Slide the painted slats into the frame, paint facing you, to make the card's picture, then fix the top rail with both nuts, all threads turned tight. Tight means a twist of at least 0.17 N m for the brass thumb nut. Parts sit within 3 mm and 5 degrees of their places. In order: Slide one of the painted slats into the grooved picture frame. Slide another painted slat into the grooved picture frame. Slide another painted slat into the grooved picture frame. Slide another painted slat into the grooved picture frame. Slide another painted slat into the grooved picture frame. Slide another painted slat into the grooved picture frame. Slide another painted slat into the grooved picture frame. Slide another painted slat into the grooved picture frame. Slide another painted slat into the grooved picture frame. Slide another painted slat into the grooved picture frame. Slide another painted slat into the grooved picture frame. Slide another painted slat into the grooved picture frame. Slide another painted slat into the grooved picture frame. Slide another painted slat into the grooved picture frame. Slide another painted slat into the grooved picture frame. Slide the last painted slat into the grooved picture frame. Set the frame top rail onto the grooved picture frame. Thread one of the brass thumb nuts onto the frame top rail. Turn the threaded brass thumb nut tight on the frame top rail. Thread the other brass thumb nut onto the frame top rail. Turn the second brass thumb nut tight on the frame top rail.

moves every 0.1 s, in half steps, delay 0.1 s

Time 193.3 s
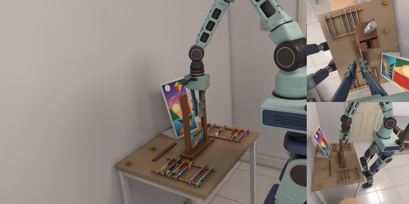C518 R539618562497600502421496562014e590476547

R515510413
R510528401
R502544399496500498500
R494552401
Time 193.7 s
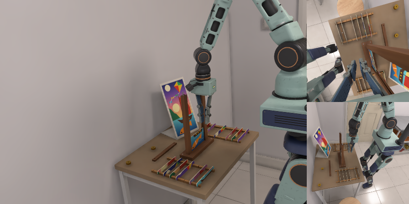C518 R541622545498600502421497562014e586474540

R485560408
R481566413499500497500
R477570420
R473570422498500499500
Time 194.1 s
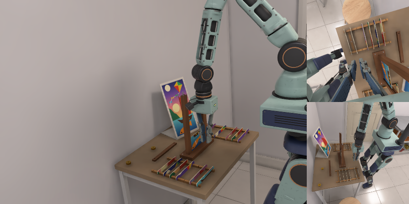C518 R538636525500600501421499562014e568481531

R474572421
R476572426
R481562442500500500500
R487544464
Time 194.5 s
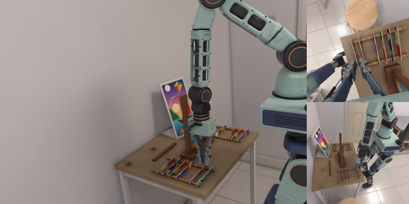C518 R532653508501600500421500562014e547496512

R493524483
hold
hold
hold
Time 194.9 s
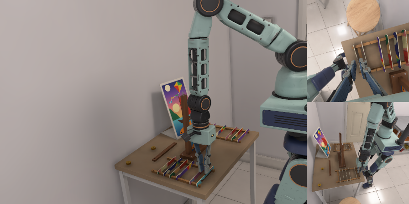C518 R531656506500600500421500562014e545499509

R502516501
R501532503
R501536503
R500530500
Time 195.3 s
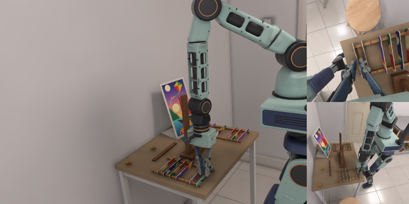C518 R531660506500600500421500562014e543502508

R500516500
hold
hold
R500500500500500500486
hold
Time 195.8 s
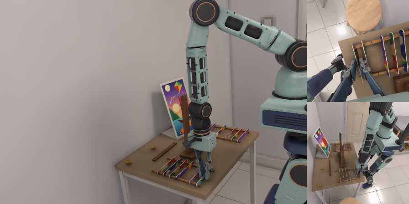C518 R531663506500600500421500562014e540506506

hold
hold
hold
hold
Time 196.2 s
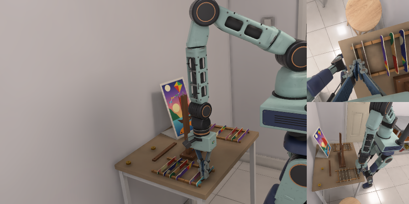C518 R531663506500600500421500562001e540506506

R500496500
R500472500
R499444502
R501418507
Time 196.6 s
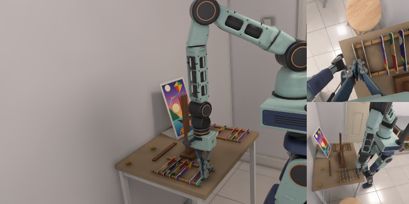C518 R531661506500600500421500562001e542503507

R503406515
R506402531
R508404545
R508408557
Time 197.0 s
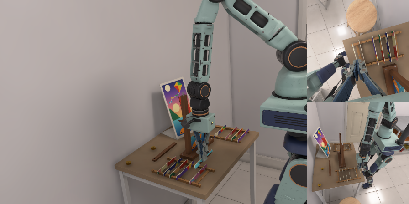C518 R532639511499600501421499562001e561483521

R508414561
R507416563
R508416566
R508416566
